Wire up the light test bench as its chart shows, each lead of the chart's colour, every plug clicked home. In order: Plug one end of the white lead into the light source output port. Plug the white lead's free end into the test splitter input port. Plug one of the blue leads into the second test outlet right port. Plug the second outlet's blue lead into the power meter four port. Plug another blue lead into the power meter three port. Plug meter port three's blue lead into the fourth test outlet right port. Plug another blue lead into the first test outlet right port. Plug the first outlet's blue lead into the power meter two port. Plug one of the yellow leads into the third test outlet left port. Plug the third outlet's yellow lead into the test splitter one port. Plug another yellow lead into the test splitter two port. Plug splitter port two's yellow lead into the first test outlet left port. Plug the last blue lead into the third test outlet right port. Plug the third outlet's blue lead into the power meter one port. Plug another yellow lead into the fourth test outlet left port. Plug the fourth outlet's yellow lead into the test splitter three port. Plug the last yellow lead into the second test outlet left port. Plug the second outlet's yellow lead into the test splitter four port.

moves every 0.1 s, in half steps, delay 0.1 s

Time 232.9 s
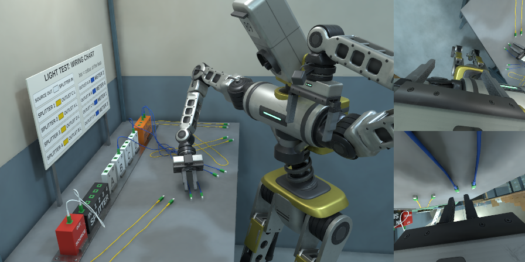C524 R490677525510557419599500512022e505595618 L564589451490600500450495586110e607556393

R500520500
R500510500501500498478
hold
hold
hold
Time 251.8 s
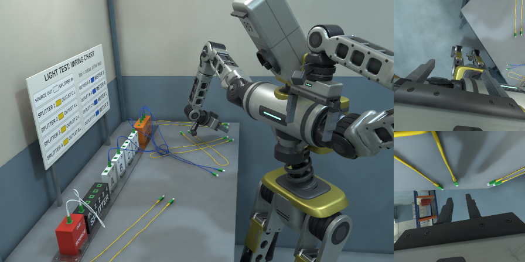C524 R530672652571558541450500587030e516573619 L564589451490600500450495586110e607556393

R500504500
hold
hold
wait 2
R496516498500504500492
R494532499501508498500
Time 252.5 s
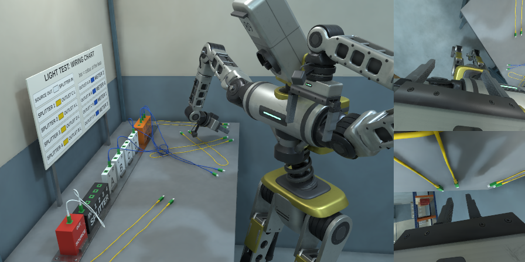C524 R531673652571558541449500586030e515574619 L564589451490600500450495586110e607556393

R494536499
R498530499
R501518498
R500508500500500500478
hold
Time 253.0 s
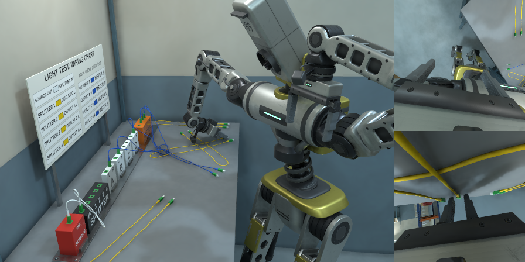C524 R530680652572557539452500588010e510581619 L564589451490600500450495586110e607556393

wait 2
R500500500
R500486500
R494470498498500504500
R475450483491500511500
R451440463480500520500
